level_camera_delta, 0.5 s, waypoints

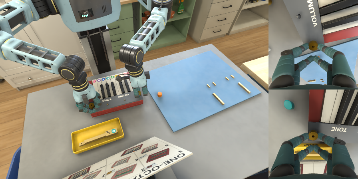R -211 562 345, 5 99 -10, 93 -1 37, 18, tips 19 -17 130, 19 17 131, -19 6 127, -19 -6 127. L 11 560 422, 17 99 0, 0 0 100, 18, tips 18 17 130, 19 -17 131, -19 -5 127, -19 6 127. Base. Camera 630, -4 79 62, 100 5 0

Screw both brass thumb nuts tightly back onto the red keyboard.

R494500499500540500485t500515494i500476490m500489493r500511493 L499500494500540500485t500484493i498525489m500513493r500487493
